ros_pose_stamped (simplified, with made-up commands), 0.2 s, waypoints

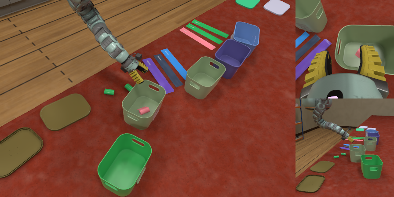R 335 261 191, 22 75 -63, 97 -26 2, 59. Camera 1215 203 1099, -63 7 -78, -1 100 10
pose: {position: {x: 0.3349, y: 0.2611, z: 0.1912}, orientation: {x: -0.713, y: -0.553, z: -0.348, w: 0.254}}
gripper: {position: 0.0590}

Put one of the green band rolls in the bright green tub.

pose: {position: {x: 0.2905, y: 0.2229, z: 0.1636}, orientation: {x: -0.766, y: -0.433, z: -0.418, w: 0.225}}
gripper: {position: 0.0578}
